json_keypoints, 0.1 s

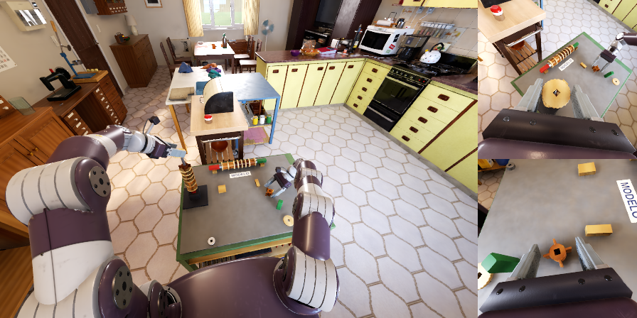R 508 -296 50, -11 71 -70, 99 15 0, 70. L 565 139 388, 43 -57 -70, -79 -62 1, 57. Base. Camera 24 -17 837, 69 -14 -71, -19 -98 0
{"right": {"points": [520.5, -380.7, 133.8, 463.3, -302.3, 50.1, 552.4, -289.1, 49.9]}, "left": {"points": [513.1, 207.0, 472.4, 534.9, 115.3, 388.8, 595.3, 162.5, 387.9]}, "base": [0.0, 0.0, 0.000]}

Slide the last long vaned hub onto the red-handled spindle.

{"right": {"points": [519.5, -380.4, 131.9, 470.6, -301.0, 47.8, 544.1, -290.2, 48.1]}, "left": {"points": [516.8, 203.1, 465.1, 542.5, 113.6, 381.7, 597.4, 157.2, 381.3]}, "base": [0.1, -0.1, 0.000]}
